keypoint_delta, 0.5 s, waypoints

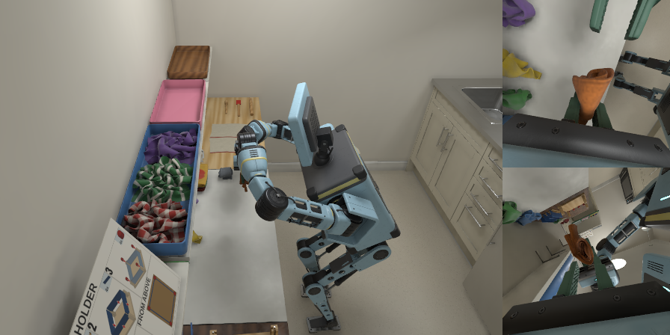R -2 1035 1350, 4 7 -100, 98 -19 3, 28. L -4 1054 1242, 0 100 0, 100 0 5, 19. Base. Camera 1348, 1 62 78, 100 -2 0

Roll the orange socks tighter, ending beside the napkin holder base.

R497495503495515502513534506 L509506461496499500505499500 B500500500
